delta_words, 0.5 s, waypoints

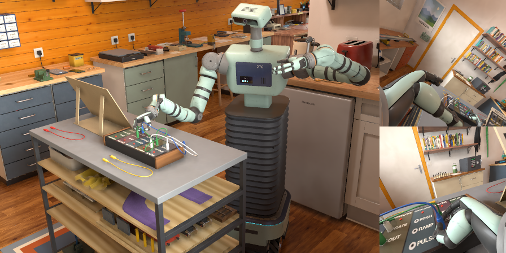R -242 676 1743, 12 56 -82, -99 0 -15, 3, tips 15 27 90, 15 47 92, 6 38 53. L 341 368 1638, -91 18 38, 36 -13 92, 81, tips 13 10 103, 18 -89 104, 3 -89 105. Base. Camera 748, -1 35 94, 100 4 0

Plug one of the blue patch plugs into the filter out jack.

R down 6 away 2 tipaway 1 tipleft 2 close 3t501509496i502491495m500500500 L right 0 B500500500
